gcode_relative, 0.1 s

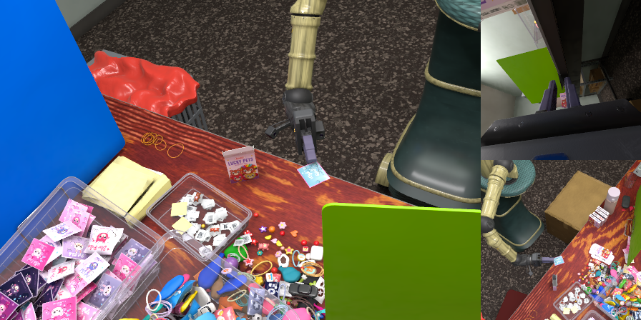R 579 -221 741, 81 59 1, 1 1 -100, 17. Camera 1202 120 1569, -50 -45 -74, -53 84 -15

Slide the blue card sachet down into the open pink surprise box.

G91 G1 X0.0 Y0.0 Z0.0 A0.0 B0.0 C0.0 S0.0
